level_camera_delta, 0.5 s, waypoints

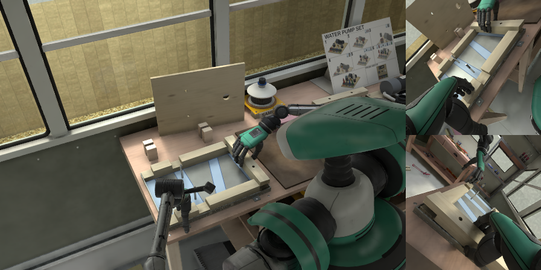R 110 914 1030, -24 97 -5, -84 -23 -50, 32, tips 18 26 123, 22 73 126, 4 72 125, -12 71 122, -28 72 109. L -98 883 747, 6 99 -14, 3 -14 -99, 80, tips 15 1 124, 21 -94 125, 5 -93 128, -12 -95 122, -27 -93 108. Base. Camera 950, -3 60 80, 100 6 0

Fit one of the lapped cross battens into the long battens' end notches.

R499504502500501500501t500498500i500502500m500502500r500502500l500501500 L500504499496500499501t499500500i500500500m499499497r500500500l500498500 B500500500
